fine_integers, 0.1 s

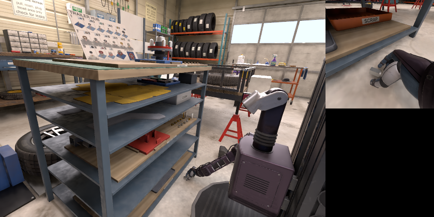R 438 -345 19, 46 37 -81, 51 -85 -9, 25, tips 13 12 105, 13 61 105, 5 36 62, -8 34 55, -18 33 50. Base. Camera 98 605 891, 51 -81 -30, -84 -55 5
43847,-34543,1948,-26797,-7032,-8303,2461,1257,1158,10481,1319,6118,10491,535,3640,6166,-815,3377,5499,-1824,3310,4977,0,0,0

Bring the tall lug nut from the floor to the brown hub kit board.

44194,-34351,2398,-26262,-6601,-7905,2461,1310,1258,10422,1276,6581,10532,535,3639,6253,-865,3377,5544,-1727,3311,4983,14,-3,-1
